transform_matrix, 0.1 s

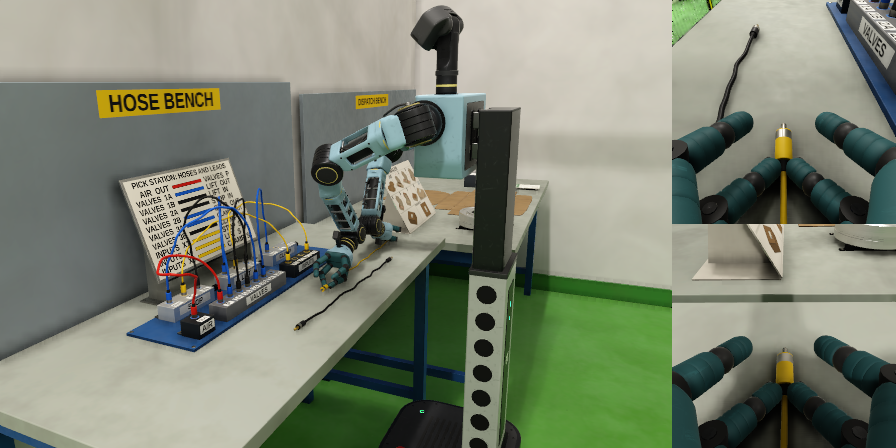R 323 -264 27, 1 -92 -39, -100 -1 0, 40, tips 19 -28 131, 19 28 131, -19 10 131, -19 -9 131. L 324 262 27, -2 92 -39, 100 2 0, 40, tips 19 28 131, 19 -28 131, -19 -9 132, -19 9 131. Base. Camera -342 1557 574, 42 -87 -25, -90 -43 -2
right matrix: 0.004 -1.000 0.012 0.323 -0.390 -0.013 -0.921 -0.264 0.921 -0.001 -0.390 0.027; gripper: 0.040; thumb: 0.019 -0.028 0.131; index: 0.019 0.028 0.131; middle: -0.019 0.010 0.131; ring: -0.019 -0.009 0.131
left matrix: -0.007 1.000 -0.019 0.324 0.393 0.020 0.919 0.262 0.920 -0.001 -0.393 0.027; gripper: 0.040; thumb: 0.019 0.028 0.131; index: 0.019 -0.028 0.131; middle: -0.019 -0.009 0.132; ring: -0.019 0.009 0.131
base: 0.000 0.000 0.000

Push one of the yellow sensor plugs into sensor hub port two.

right matrix: 0.007 -1.000 0.011 0.323 -0.413 -0.013 -0.910 -0.265 0.911 0.002 -0.413 0.027; middle: -0.019 -0.007 0.124; ring: -0.019 0.008 0.122
left matrix: -0.009 1.000 -0.018 0.324 0.416 0.020 0.909 0.263 0.909 0.000 -0.416 0.028; middle: -0.019 0.007 0.124; ring: -0.019 -0.007 0.124
